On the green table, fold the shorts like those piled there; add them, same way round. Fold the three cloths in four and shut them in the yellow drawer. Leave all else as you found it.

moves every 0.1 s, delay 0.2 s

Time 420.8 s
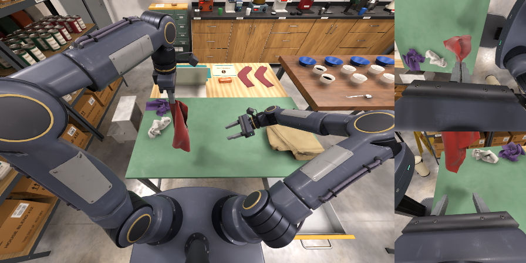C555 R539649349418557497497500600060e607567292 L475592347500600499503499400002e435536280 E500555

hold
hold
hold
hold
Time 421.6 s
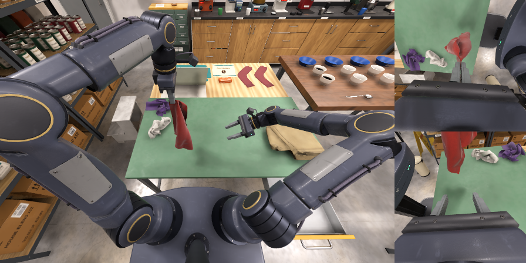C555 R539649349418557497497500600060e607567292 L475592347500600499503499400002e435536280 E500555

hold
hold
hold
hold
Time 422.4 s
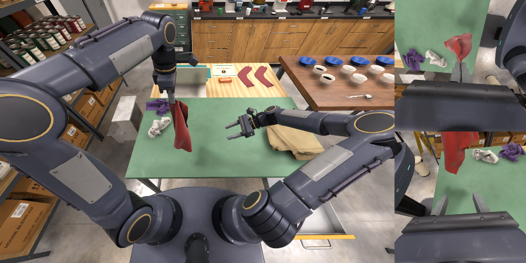C555 R539649349418557497497500600060e607567292 L475592347500600499503499400002e435536280 E500555

hold
hold
hold
hold
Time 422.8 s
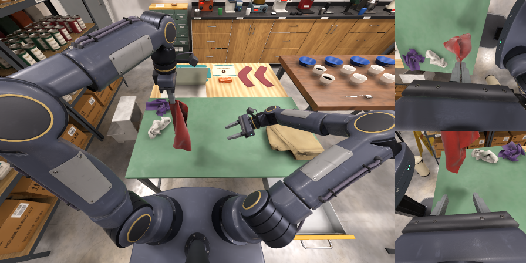C555 R539649349418557497497500600060e607567292 L475592347500600499503499400002e435536280 E500555

hold
hold
hold
hold
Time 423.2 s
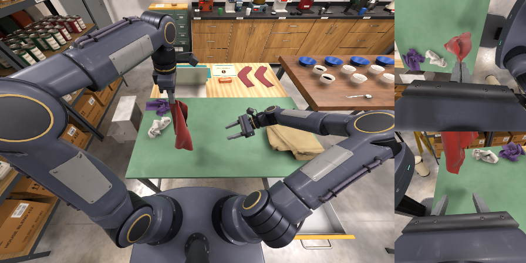C555 R539649349418557497497500600060e607567292 L475592347500600499503499400002e435536280 E500555

hold
hold
hold
hold
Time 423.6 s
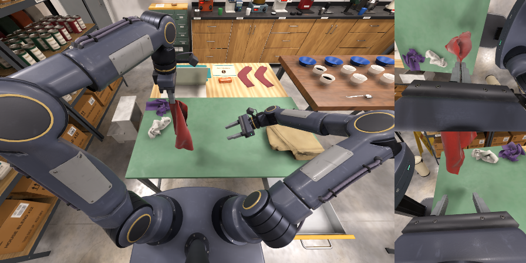C555 R539649349418557497497500600060e607567292 L475592347500600499503499400002e435536280 E500555

hold
hold
hold
hold
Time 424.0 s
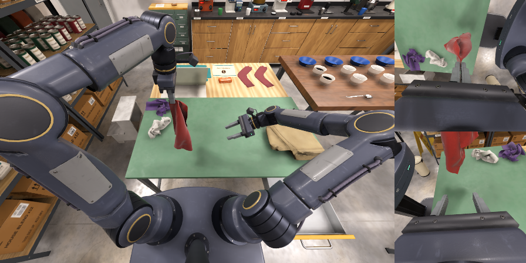C555 R539649349418557497497500600060e607567292 L475592347500600499503499400002e435536280 E500555

hold
hold
hold
hold
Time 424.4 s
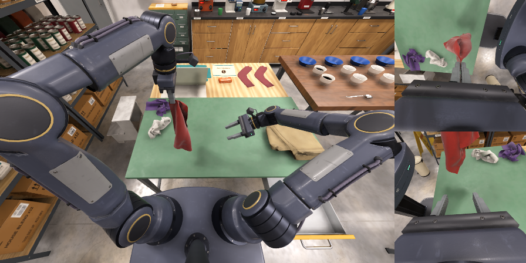C555 R539649349418557497497500600060e607567292 L475592347500600499503499400002e435536280 E500555

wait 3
R497499497500501501500 L499499499500493500500
R495499496501502503500 L500498499500486500500
R495500495501503503500 L500498499500484500500
R495500495500503503500 L500499499501485500500
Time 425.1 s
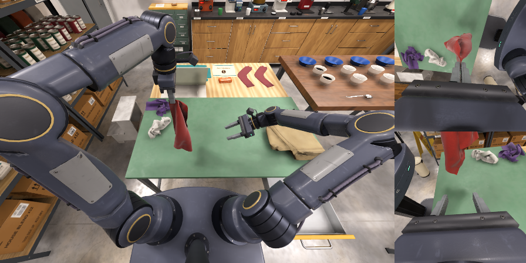C555 R538649349417556498498500600060e607567292 L475592347500600499511499401002e435536280 E500555

R495499495500503503500 L499499499501484500500
R495499495501502503500 L499498499500484500500
R495499495501502503500 L500498500500484500500
R495500495500503503500 L500499500500485500500
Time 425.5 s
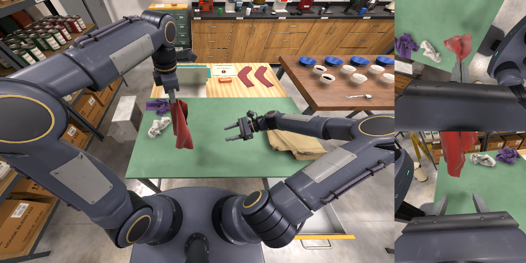C555 R536649347415552503503499600060e610568290 L475591347500600500537500407002e436536279 E500555

R494500495500503503500 L500499499500485500500
R494499495501502503500 L499498499500484500500
R495499495501502503500 L499498499500484500500
R495500495500503503500 L500499499500484500500
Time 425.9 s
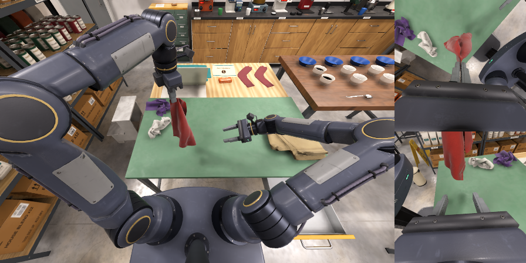C555 R534649345412548506506499600060e612570288 L475591348500600500558500419002e437535279 E500555

R495500495500503503500 L500499499500484500500
R495499495500503503500 L500498500500484500500e506499498
R495499495501502503500 L499498500500485500500
R495499495501502503500 L499499499501485500500
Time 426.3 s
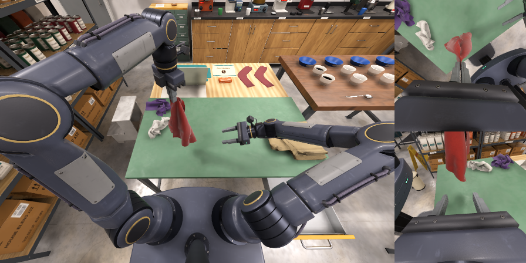C555 R532649343411544510511499599060e614571287 L476590348500600499576500435002e439535279 E500555

R495499495500503503500 L499499499501484500500
R495500495500503503500 L500499499500484500500
R495500495501502503500 L500499499500485500500
R495499495501502503500 L500499499500485500500
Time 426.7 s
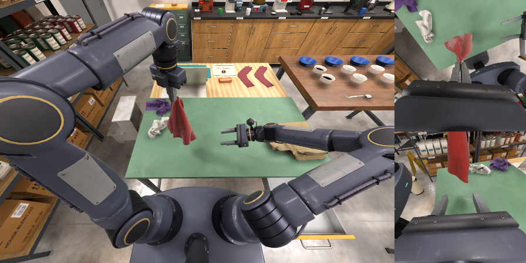C555 R530649342409540513514499599060e616573285 L476590348500600500588500453002e440535278 E500555

R495499495500503503500 L499498499500484500500
R495499495500503503500 L499498499500484500500
R495499495500502503500 L500499500500485500500
R495499496501502503500 L500499500500485500500
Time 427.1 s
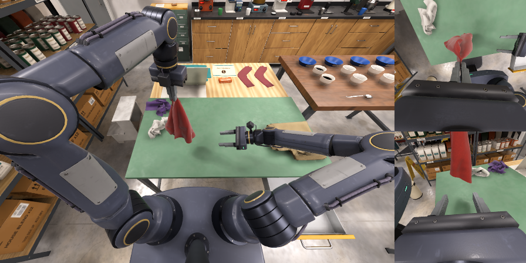C555 R528649340408535518519500598060e619577283 L476590348500600500598500478002e441535278 E500555

R495500495501503503500 L499499499500484500500
R495500495500503502497 L499498499500484500500
R494499495500503502500 L499498499501484500500
R494499496501502502500 L500499499501484500500
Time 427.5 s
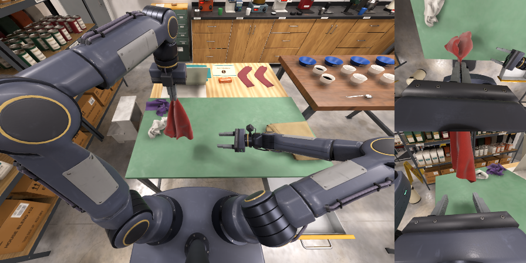C555 R526649338407531521522500598060e621580282 L476589348500600499600500499002e442535278 E500555

R494499496501502502500 L500499499500484500500
R495499496501503502497 L499498499500485500500
R495500496501503502500 L499498499500485500500
R494499496501503502500 L499498499500484500500
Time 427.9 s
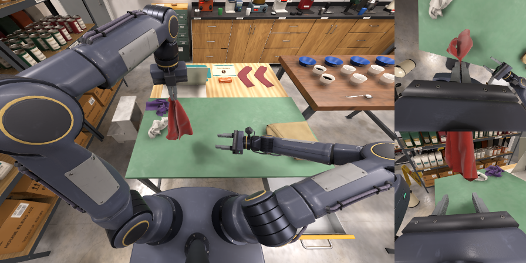C555 R524649337407528525526500597055e623584281 L476589349499600500597501523002e443534278 E500555

R494499496501502502500 L500499500500484500500
R495499497501502502497 L500499499500485500500
R494499496501503503500 L499499499500484500500
R494500496501503502500 L499498499500484500500
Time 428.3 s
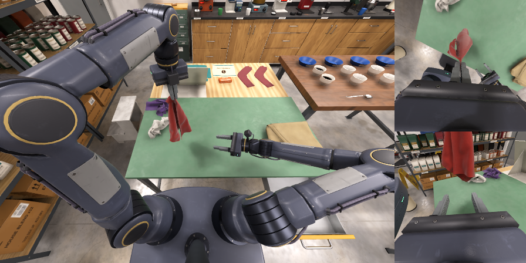C555 R522649336408525529530499596052e626589279 L477589349499600500589501545002e444534278 E500555

R494500496501503502500 L500498499500485500500
R494499496501502502497 L500499500501485500500
R495499496501502502500 L499499500501484500500
R495499496501503502500 L499498499500484499500
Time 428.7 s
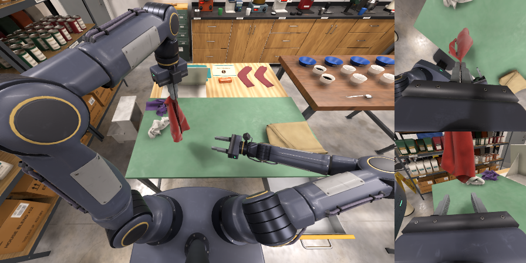C555 R520649334408521533534499594049e629598276 L477588349499600500574501568002e445534278 E500555

R494499496501503502500 L499498499500485499500
R494500497501503502497 L499499499500485500500
R494500496501502502500 L500499499500484500500
R495500496501502502500 L500498499500484500500
